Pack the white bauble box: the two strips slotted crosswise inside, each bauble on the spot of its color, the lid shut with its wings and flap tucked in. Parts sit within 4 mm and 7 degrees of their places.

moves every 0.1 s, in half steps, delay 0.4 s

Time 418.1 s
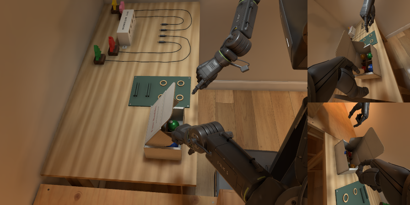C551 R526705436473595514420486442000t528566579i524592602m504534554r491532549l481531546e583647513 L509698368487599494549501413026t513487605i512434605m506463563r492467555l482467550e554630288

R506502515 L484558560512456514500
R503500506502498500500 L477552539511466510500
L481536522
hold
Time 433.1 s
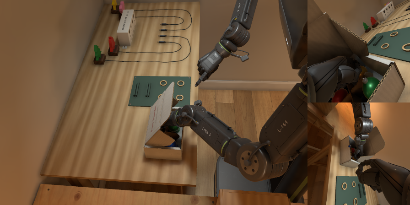C551 R528706445470594517426489433000t528566579i524592602m504534554r491532549l481531546e585641519 L489732409491598515589515457000t527435579i524408602m504466554r491468549l481468546e551665333

hold
hold
hold
hold
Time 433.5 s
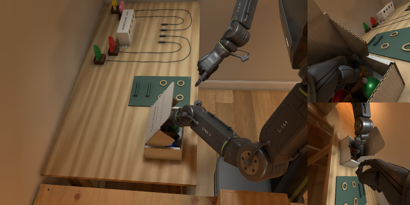C551 R528706445470594517426489433000t528566579i524592602m504534554r491532549l481531546e585641519 L489732409491598515589515457000t527435579i524408602m504466554r491468549l481468546e551665333

hold
hold
hold
L502498502496498501500
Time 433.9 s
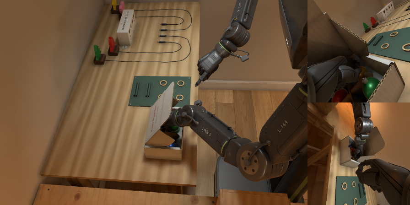C551 R528706445470594517426489433000t528566579i524592602m504534554r491532549l481531546e585641519 L489732409491598515589515457000t527435579i524408602m504466554r491468549l481468546e551665333

L501496504492494503500
L503496506485492506500
L505496507481488507500
L507496507477488509500
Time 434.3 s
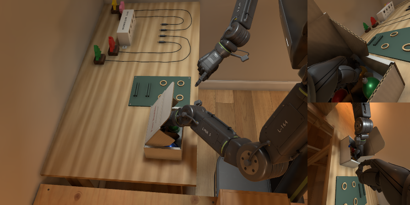C551 R528706445470594517426489433000t528566579i524592602m504534554r491532549l481531546e585641519 L489732409491599514589515457000t527435579i524408602m504466554r491468549l481468546e551665333

L507496509477486509500
L505496507477488507500
L503496504481490506500
hold
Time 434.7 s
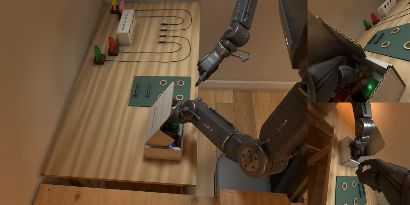C551 R528706445470594517426489433000t528566579i524592602m504534554r491532549l481531546e585641519 L489732410487599504591514461000t527435579i524408602m504466554r491468549l481468546e552667337

L502498500494496503500
hold
hold
hold
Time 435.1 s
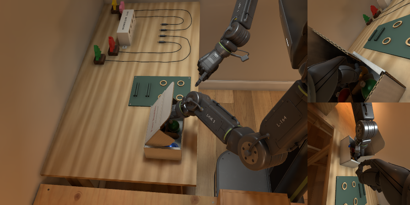C551 R528706445470594517426489433000t528566579i524592602m504534554r491532549l481531546e585641519 L490731411484598493593513465000t527435579i524408602m504466554r491468549l481468546e553668342

hold
L503502496
L503504494500502498500
L506502489
L506498485
L509494481
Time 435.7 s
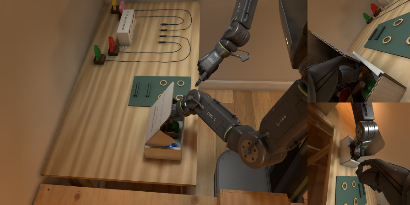C551 R528706445470594517426489433000t528566579i524592602m504534554r491532549l481531546e585641519 L490731411483598491593513465000t527435579i524408602m504466554r491468549l481468546e554668343

L509492479e501496476
L508494483e499496480
L506496489
hold
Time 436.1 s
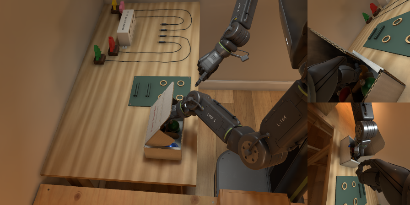C551 R528706445470594517426489433000t528566579i524592602m504534554r491532549l481531546e585641519 L490732410484598492593513465000t527435579i524408602m504466554r491468549l481468546e554668341

hold
hold
L502490500
L504482501502498502500
